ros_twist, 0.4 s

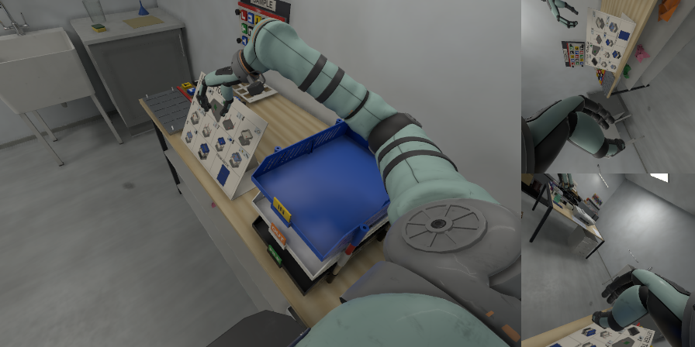R 537 -239 362, 16 13 -98, 75 63 21, 25, tips 13 20 104, 18 59 105, 3 58 105. L 508 243 396, 55 44 -71, -53 84 11, 28, tips 13 -19 105, 18 -59 106, 3 -59 105. Base. Head -34 46. Camera 74 -47 670, 55 -39 -74, -56 -83 2

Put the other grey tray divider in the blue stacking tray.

right_twist: {linear: {x: -0.001, y: -0.026, z: 0.011}, angular: {x: 0.02, y: 0.02, z: -0.09}}
right_gripper: {position: 0.025}
right_thumb: {thumb_x: 0.000, thumb_y: 0.000, thumb_z: 0.000}
right_index: {index_x: 0.000, index_y: 0.000, index_z: 0.000}
right_middle: {middle_x: 0.000, middle_y: 0.000, middle_z: 0.000}
left_twist: {linear: {x: 0.000, y: 0.003, z: -0.001}, angular: {x: 0.00, y: 0.00, z: 0.00}}
left_gripper: {position: 0.028}
left_thumb: {thumb_x: 0.000, thumb_y: 0.000, thumb_z: 0.000}
left_index: {index_x: 0.000, index_y: 0.000, index_z: 0.000}
left_middle: {middle_x: 0.000, middle_y: 0.000, middle_z: 0.000}
cmd_vel: {linear: {x: 0.000, y: 0.000}, angular: {z: 0.000}}
head: {pan: 0.00, tilt: 0.00}
